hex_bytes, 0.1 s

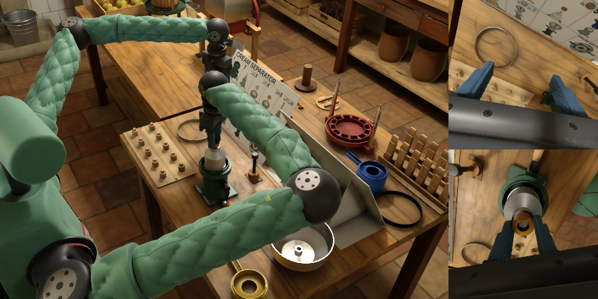R -31 882 1076, 0 100 0, -44 0 -90, 30. L -25 861 1390, 0 100 0, 71 0 -71, 84. Base. Camera 1112, 0 65 76, 100 0 0

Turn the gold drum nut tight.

8008008007FE7F9AACFFF8008008008008008003BE800800800
